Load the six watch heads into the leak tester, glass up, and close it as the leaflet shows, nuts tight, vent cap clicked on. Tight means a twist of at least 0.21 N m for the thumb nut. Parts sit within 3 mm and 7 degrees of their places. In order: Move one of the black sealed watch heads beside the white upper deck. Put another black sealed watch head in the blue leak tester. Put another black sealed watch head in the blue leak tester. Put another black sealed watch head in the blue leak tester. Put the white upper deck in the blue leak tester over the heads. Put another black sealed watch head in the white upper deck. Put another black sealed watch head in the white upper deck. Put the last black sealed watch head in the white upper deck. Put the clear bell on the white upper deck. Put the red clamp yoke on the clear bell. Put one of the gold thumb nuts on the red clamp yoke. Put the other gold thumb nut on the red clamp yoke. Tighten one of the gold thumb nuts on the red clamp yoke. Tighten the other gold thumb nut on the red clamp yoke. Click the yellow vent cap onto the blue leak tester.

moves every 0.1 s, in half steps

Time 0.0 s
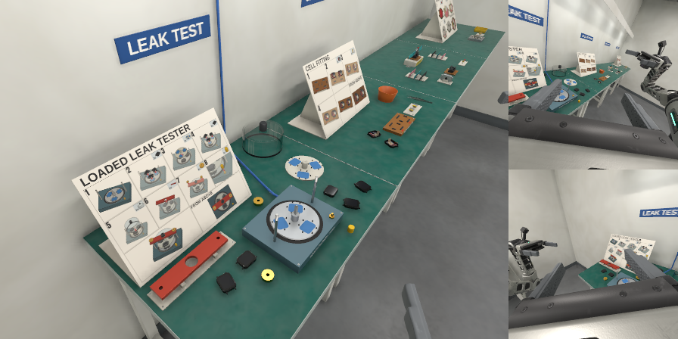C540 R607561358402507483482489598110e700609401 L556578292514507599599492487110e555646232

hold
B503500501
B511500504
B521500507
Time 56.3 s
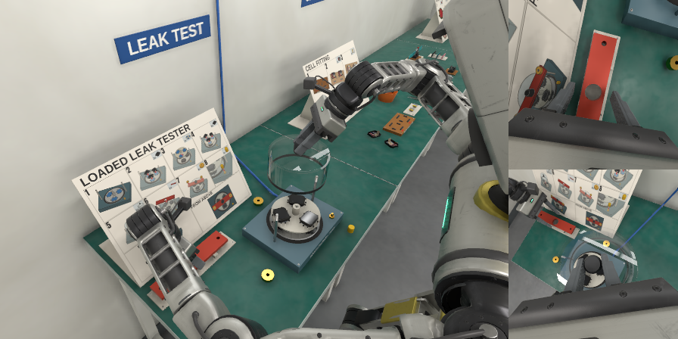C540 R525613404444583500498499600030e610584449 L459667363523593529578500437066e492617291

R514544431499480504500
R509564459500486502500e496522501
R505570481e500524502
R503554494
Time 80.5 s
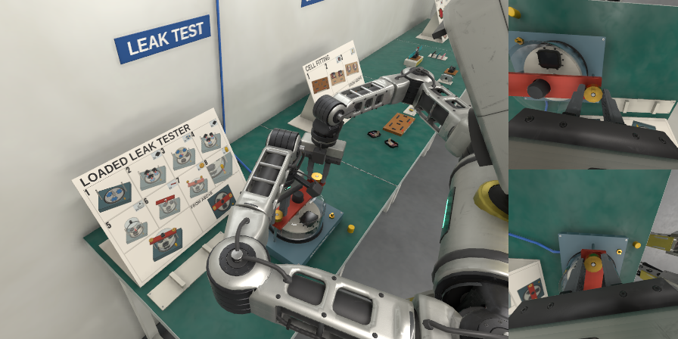C540 R542645415500600500589499454029e606589449 L512645378500600500418500443031e493597309

R498500500500566500500 L502500500500608498500
R498500500500528500500 L502500500500594500500
R498500500500506500500 L502500500500566500500
L502500500500530498500
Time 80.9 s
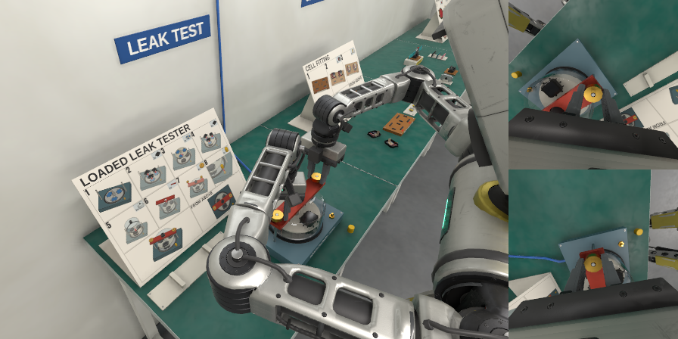C540 R542645415500600500577500436029e606588449 L512645378500600500400500498031e493596309

L502500500500508498500
hold
hold
R498500500500500500512 L502500500500500500510
hold
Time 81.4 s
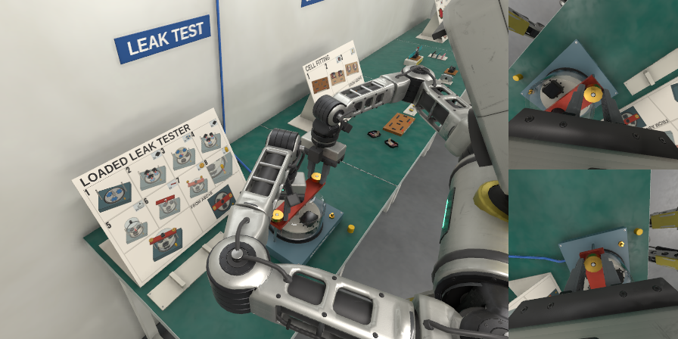C540 R542645415501600500577499436029e606588449 L512645378500600500400500501031e493596309

R500500500500498500500
hold
R500500500 L500500500500480498500
L498500500500448500500
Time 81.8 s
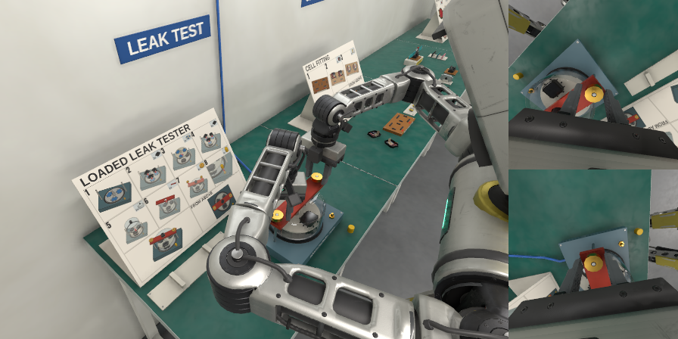C540 R542645415500600500577500436041e606588449 L513645378501600500400501496041e493596309

R500500500500482500500 L498500500500418500500
R500500500500448500500 L500500500500398500500
R500500500500418500500 L500500500500388500500
R500500500500398500500 L500500500498384500500
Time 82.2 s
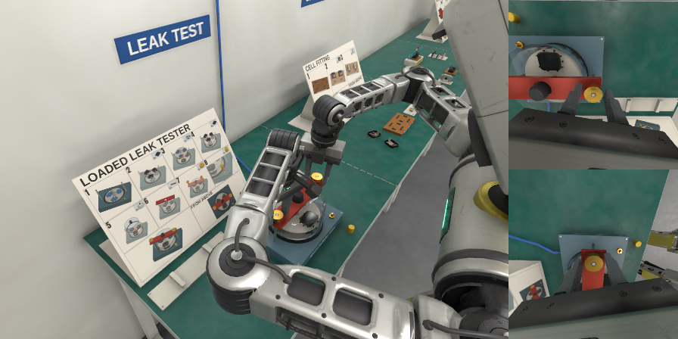C540 R542645415500600500591500459041e606589449 L513645378500600500421500438041e493597308

R500500500500388500500 L500500500498384500500
R500500500500386500500 L500500500500384500500
R500500500500384500500e500500500 L500500500500384500500
R500500500500384500500 L500500500500384500500
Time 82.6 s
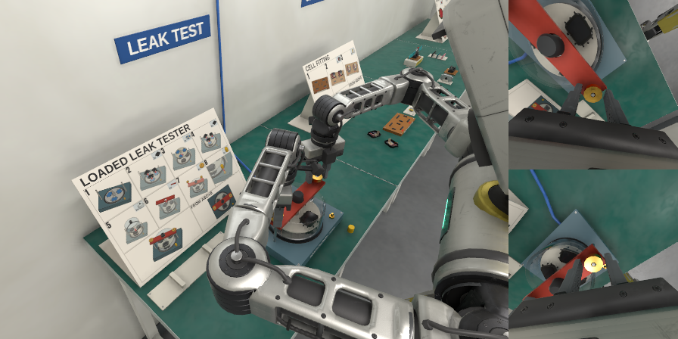C540 R542645415501600500586499551041e605589449 L513645378501600500510500400041e493597309

R500500500500384500500 L500500500500384500500
R500500500498384500500e502496500 L500500500500386500500
R500500500498384500500 L500500500498386500500
R500500500500384502500 L500500500498384500500
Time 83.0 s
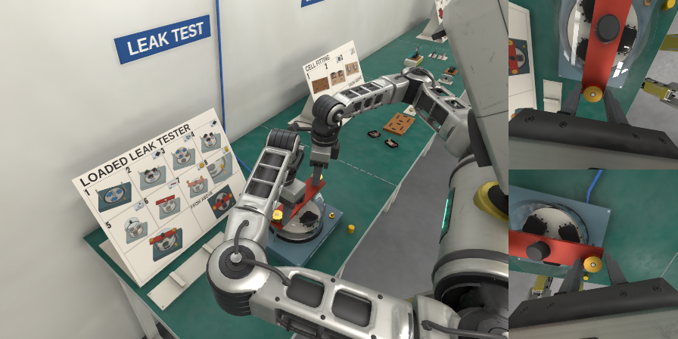C540 R542645415501600500514500599041e605589449 L513645378501600500583499444041e493598309

R500500500500384502500 L500500500500384502500
R500500500500386500500 L500500500500384502500
R500500500500386500500 L500500500500384500500
R500500500500384500500e500498500 L500500500500384500500
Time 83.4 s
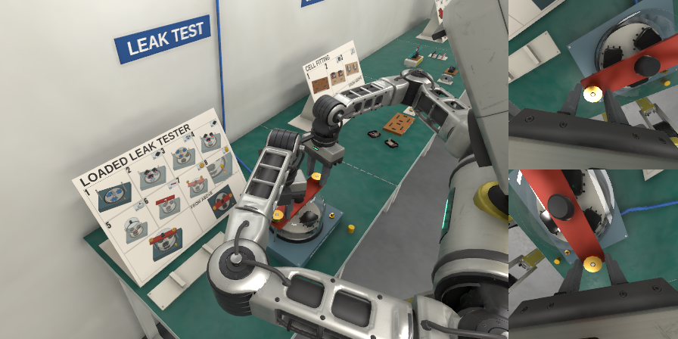C540 R542645415500600500432500574041e606591449 L513645378500600500596500529041e493599309

R500500500500384500500 L500500500500384500500e502510502
R500500500500384500500 L500500500500384500500
R500500500500384500500 L500502500498386500500
R500500500500384500500e500500500 L500500500498386500500
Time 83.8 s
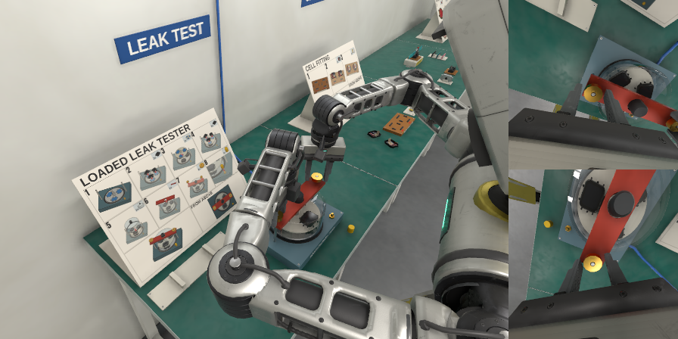C540 R542645415500600500400500494041e605591449 L513645378501600500538500593041e494600309

R500500500500386500500 L500500500500384500500
R500500500500386500500 L500500500500384500500
R500500500500384500500 L500500500498392500500
R500500500500384500500e502494500 L500500500498406500500
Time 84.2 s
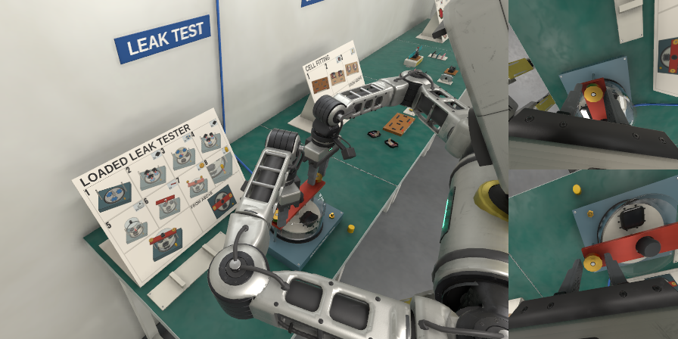C540 R542645415500600500442500419041e606591449 L513645378501600500454500589041e494602309

R500500500500392500500 L500500500500434500500
R500498500500406500500 L500500500500470500500
R500500502500434498500
R500500502500472500500
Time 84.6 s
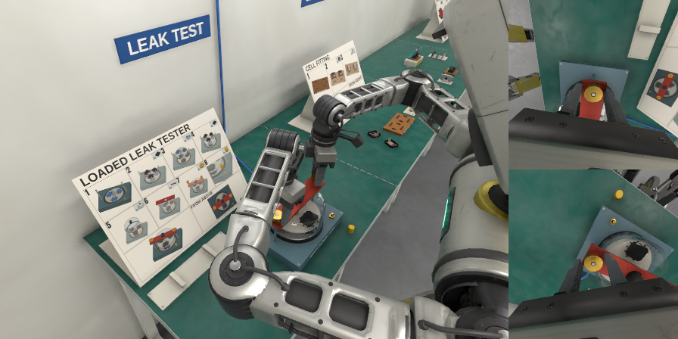C540 R542645415500600500507500400041e605591449 L513645378501600500430501571041e494602309

R500500500500494500500
hold
hold
R500500500500500500460 L500500500500500500460
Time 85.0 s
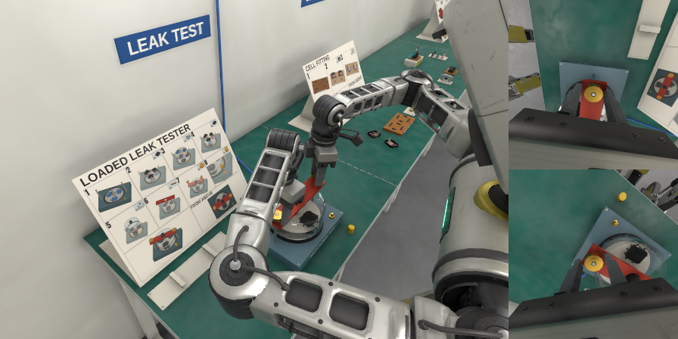C540 R542645415500600500509500400041e606591449 L513645378501600500430501571041e494602309

hold
hold
hold
R500500502500520500500
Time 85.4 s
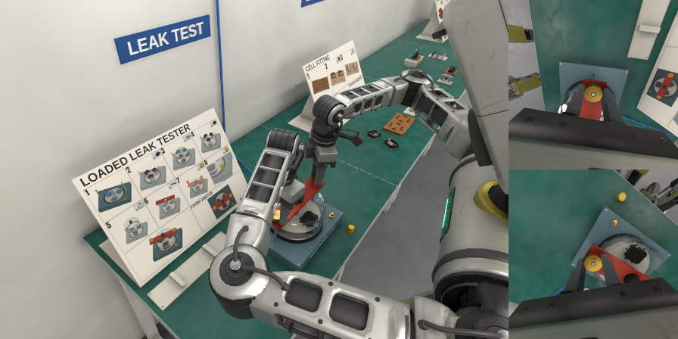C540 R542645415500600500510500400029e606591449 L513645378501600500430501571031e494602309

R500500502500552500500
R500500502500582500500 L500500500500520500500
R500500502500604500500 L500500500500552500500
R500500502500614500500e502496500 L500500500500582500500
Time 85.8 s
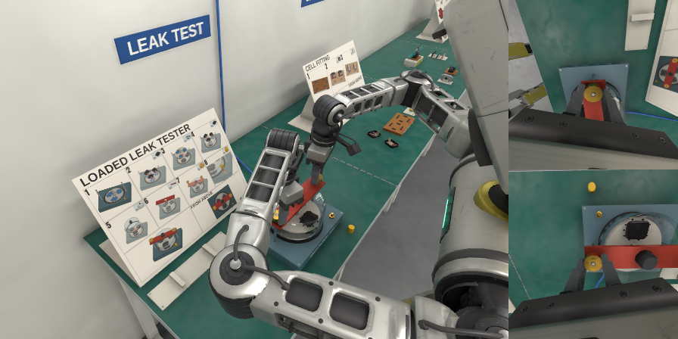C540 R542645415500600500445500416029e606592449 L513645378501600500452501587031e494602309

R500500500500616500500 L500500500502602500500
R500500500500616500500 L500500500502612500500
R500500500500616500500e496494497 L500500500500616500500
R500500500500616500500 L500500500500616500500
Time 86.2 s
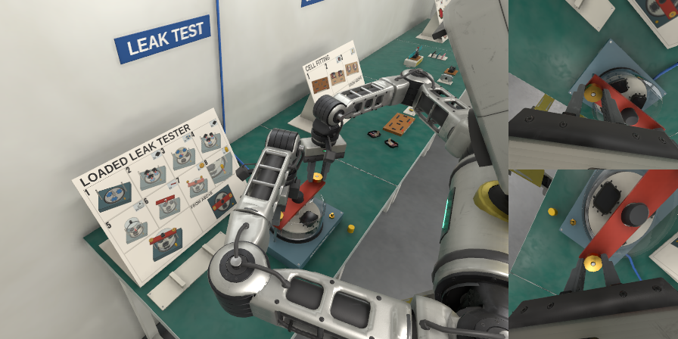C540 R542645415500600500401500490029e606590449 L513645378501600499534500594031e494600309

R500500500500616498500 L500500500502616500500
R498500500500616498500 L502500500502616500500
R498500500500616500500 L502500500500616498500
R498500500500616500500e500492500 L502500500500616498500
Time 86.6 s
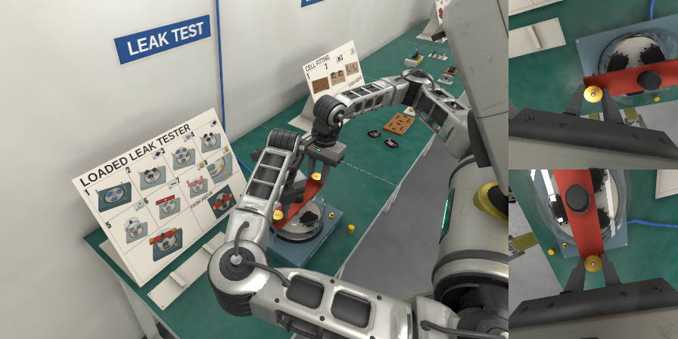C540 R542645415500600500429500571029e606591449 L512645378500600499594500533031e494599309

R498500500500616500500 L502500502500616498500
R498500502500616500500 L502500502500616498500
R498500502500616500500 L502500502502616498500
R498500502500616500500 L502500500502616498500
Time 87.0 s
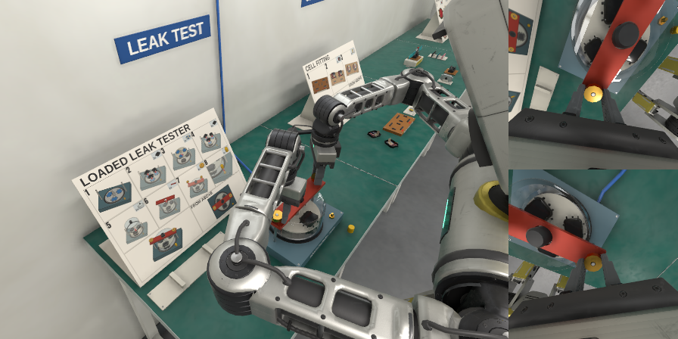C540 R542645415500600500510500599029e606590449 L512645378500600500585500448031e494598309

R498500502500616500500e500496500 L502500500500616498500
R498500502500616500500 L502500500500616498500
R498500502500616498500 L502500500500616498500
R498500502500616498500 L502500500500616500500
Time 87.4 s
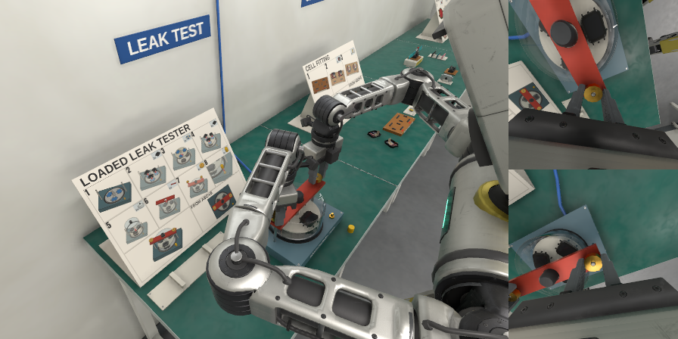C540 R542645414500600500577500564029e606590449 L512645378500600500524500403031e493597308

R498500502500616500500e500494500 L502500500500616500500
R498500502502616500500 L502500500500618498500
R498500502502616500500 L502500500500618498500
R500500502500608500500 L502500500500616500500
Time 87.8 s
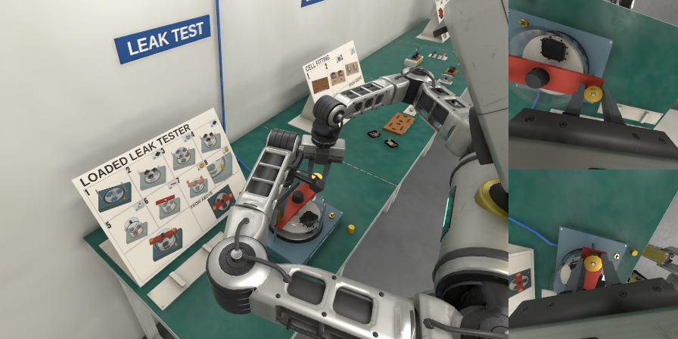C540 R542645414500600500598500481029e606589449 L512645378500600500439500421031e493596308

R500500502500594500500e496494497 L502500500500616500500
R500500502502566498500 L502500500500608500500
R500500502500530500500 L502500500500594500500
L502500500500566500500
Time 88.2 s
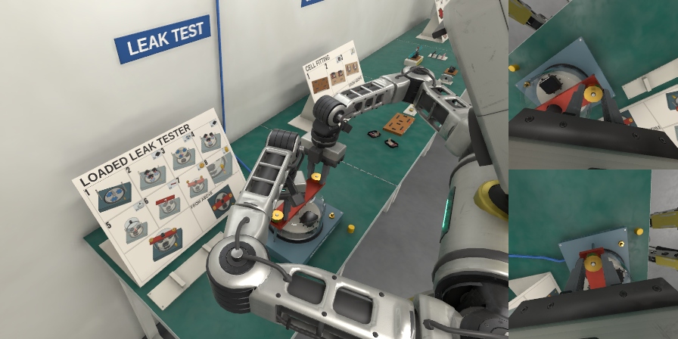C540 R542645414500600500577500436029e606588449 L512645378500600500400500495031e493596308

L502500500500530500500
hold
hold
R500500502500500500512 L502500500500498500510
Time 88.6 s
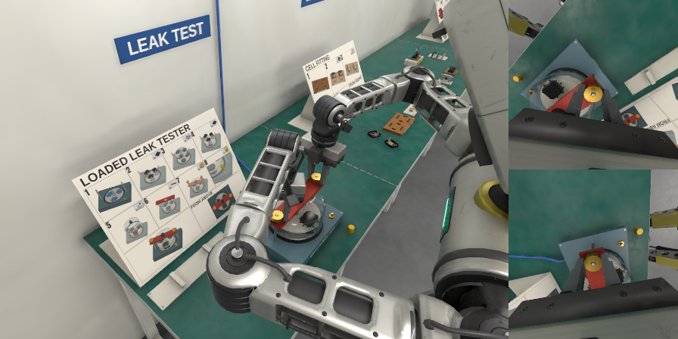C540 R542645414500600500577500436029e606588449 L512645378500600500400500503033e493596309

hold
L500500500
L498500500500500500500
L498500500500494500500
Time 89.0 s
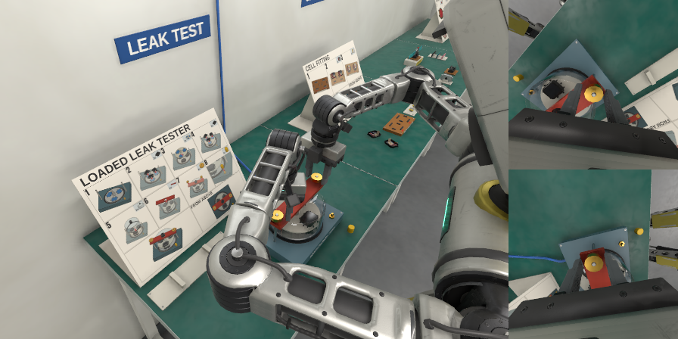C540 R542645415500600500577500436041e606588449 L513645378500600500400500502041e493596309

L500500500500466500500
R500500500500494500500 L500500500500432500500
R500500500500464500500 L500500500500406500500
R500500500500432500500 L500500500500392500500
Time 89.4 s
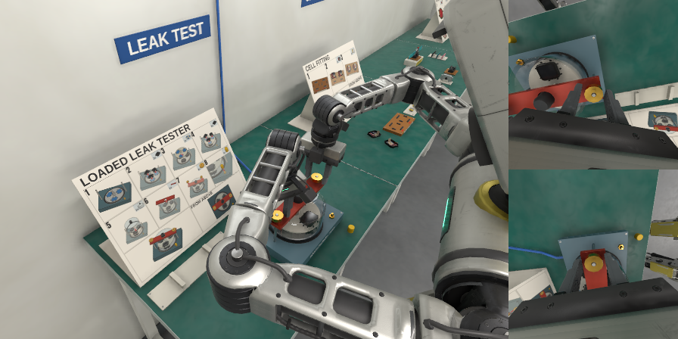C540 R542645415500600500588500452041e606589449 L513645378500600500415500448041e493596309

R500500500500408500500 L500500500498386500500
R500500500500392500500 L500500500498384500500
R500502500500386500500e500498500 L500500500500384500500
R500500500500384500500 L500500498500384500500
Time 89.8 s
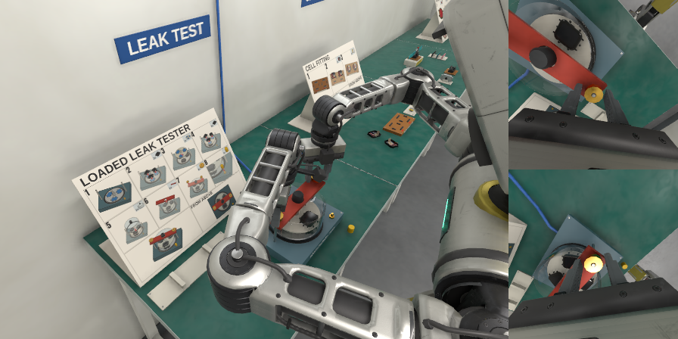C540 R542646415501600500595500531041e606589449 L513645378501600500486500401041e493597309

R500498498500384500500 L500500498500384500500
R500500500500384500500 L500500500500386500500
R500502500500384500500 L500500500500386500500
R500500500500384502500e502500500 L500500500500384500500
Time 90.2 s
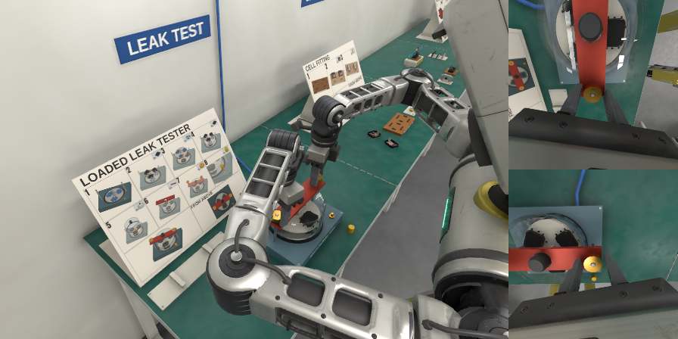C540 R542646415501600500536500593041e605590449 L513645378501600500568500427041e493597308

R500500500500384502500 L500500500500384500500e502512502
R500500500500386500500 L500500500498384500500
R500500500500386500500e496498497 L500500500498384500500
R500500500500384500500 L500500502500384502500
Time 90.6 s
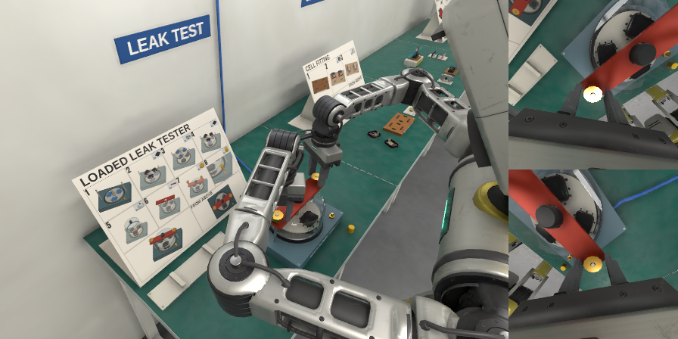C540 R542646415500600500451500587041e606590449 L513646378501600500600499507041e494600309

R500500500500384500500 L500500500500386502500
R500500500500384500500 L500500500500386500500
R500500500500384500500e500496500 L500500500500384500500
R500500500500384500500 L500500500500384500500
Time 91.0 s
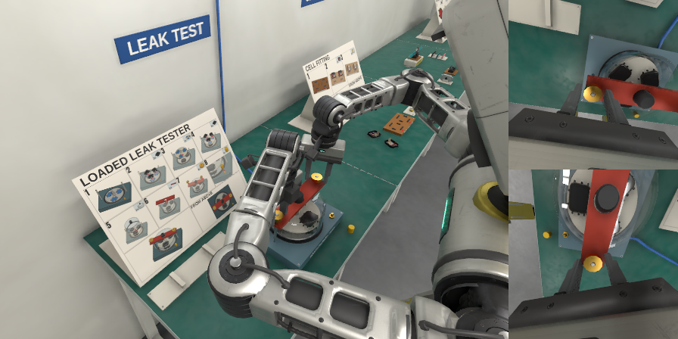C540 R542645415500600500401500516041e606590449 L513645378500600500558500581041e494600309

R500500500500384500500 L500500500500384500500
R500500502500386500500 L500500500498384500500
R500500502500386500500 L500500500498384500500
R500500500500384500500 L500500500500386500500
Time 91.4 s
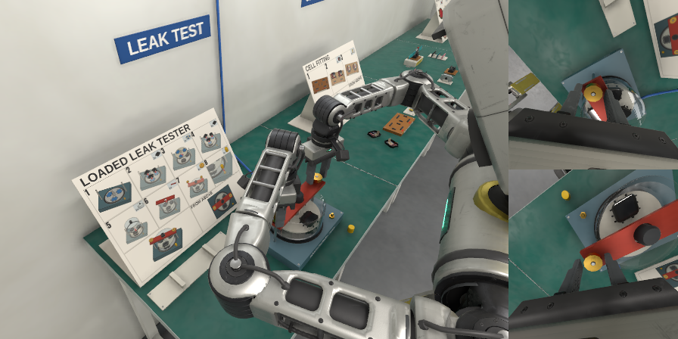C540 R542646415500600500425500434041e606591449 L513645378501600500474500596041e494602309

R500500500500384500500e500498500 L500500500500400500500
R500500500500386498500 L500500500500418500500
R500500500500400498500 L500500500500452500500
R500500498500418500500
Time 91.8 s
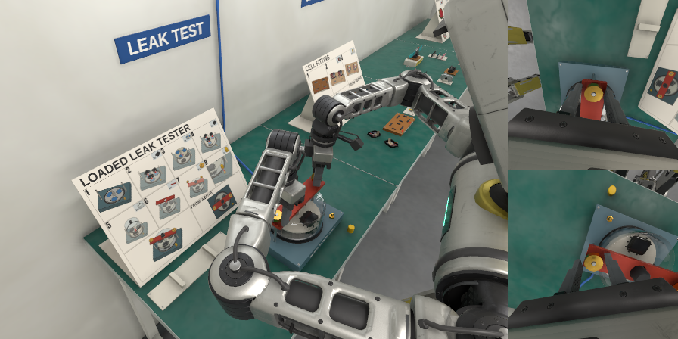C540 R542645415501600500495500400041e605591449 L513645378500600500431500572041e494602309

R500500498500452500500
R500500500500484500500 L500500500
hold
hold
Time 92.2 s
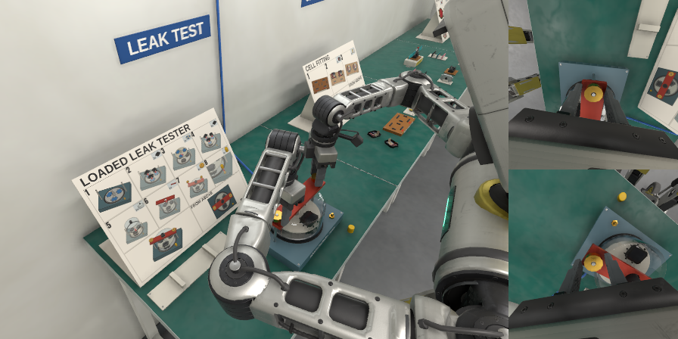C540 R542645415500600500510500400041e605592449 L513645378501600500431500572041e494602309

R500500500500502500460 L500500500500500500460
hold
R500500502500500500500
hold
R500500502500506500500
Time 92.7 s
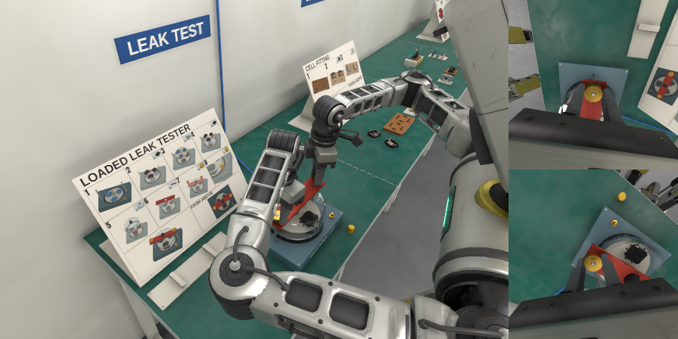C540 R542645415500600500509500400029e605592449 L513645378500600500431500572031e494602309

R500500502500534500500
R500500502500568500500e504492501 L500500500500506500500
R500500502500594500500 L500500500500534500500
R500500500500610500500 L500500500500568500500
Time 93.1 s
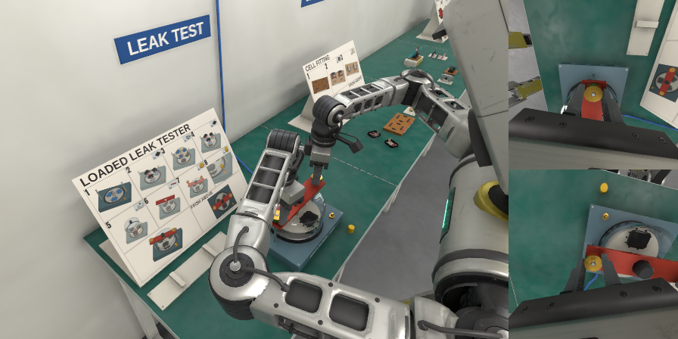C540 R542645415500600500474500403029e606591449 L513645378501600500435500576031e494602309

R500500500500616500500 L500500500500592500500
R500500500500616500500 L500500500500608500500
R500500500500616500500e502494500 L500500500500614500500
R500500500500616500500 L500500500500616500500
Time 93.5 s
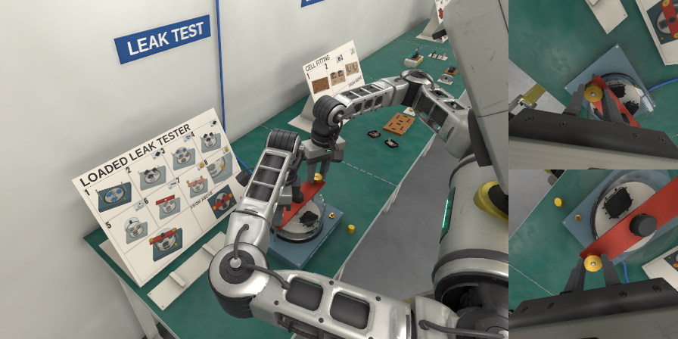C540 R542646415500600500405500469029e606591449 L513645378500600500513500599031e494601309

R500500500500616500500 L500500500500616500500
R500500500500616500500 L500500500500616500500
R498500500500616498500 L500500500502616498500
R498500500500616498500e496496499 L502500502500616498500
